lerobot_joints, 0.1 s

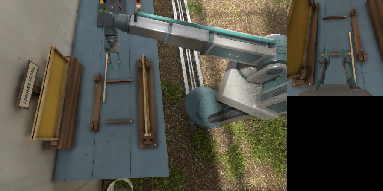R joints -15 95 163 160 42 -102 83, 733 333 141, -32 60 -74, 88 48 1, 28. Torso joints 615. Base. Camera 408 602 792, 16 -28 -95, -90 -45 -2
{"j1.pos": -14.6, "j2.pos": 94.7, "j3.pos": 162.7, "j4.pos": 159.9, "j5.pos": 42.3, "j6.pos": -102.3, "j7.pos": 82.6, "grip.pos": 29, "t1.pos": 615.2, "forward.pos": 0.0, "left.pos": 0.0, "turn_left.pos": 0.0}

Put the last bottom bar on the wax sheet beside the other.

{"j1.pos": -12.8, "j2.pos": 92.0, "j3.pos": 190.2, "j4.pos": 187.4, "j5.pos": 41.8, "j6.pos": -101.6, "j7.pos": 80.1, "grip.pos": 29, "t1.pos": 615.2, "forward.pos": 0.1, "left.pos": -0.1, "turn_left.pos": 0.0}
